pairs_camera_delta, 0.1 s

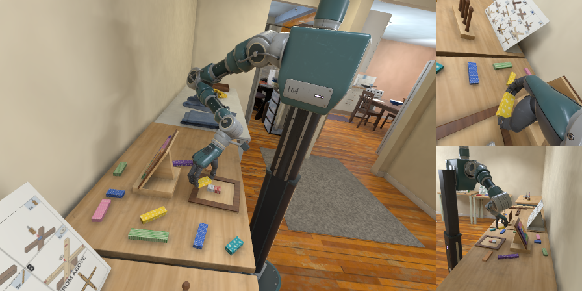R -55 129 754, -16 88 45, -77 17 -61, 55, tips 15 11 124, 23 80 126, 7 81 125, -10 43 56, -22 41 51. Base. Camera 577, 16 -88 -44

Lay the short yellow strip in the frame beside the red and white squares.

position x=+1 y=-4 z=+31 rotation rx=-1.5 ry=+8.4 rz=+4.2 grip=-15 thumb thumb_x=+0 thumb_y=+10 thumb_z=-1 index index_x=+0 index_y=-5 index_z=+0 middle middle_x=+0 middle_y=-4 middle_z=-1 ring ring_x=+0 ring_y=+0 ring_z=+0 little little_x=+0 little_y=+0 little_z=+0 | base forward=+0 left=+0 turn_left=+0.0
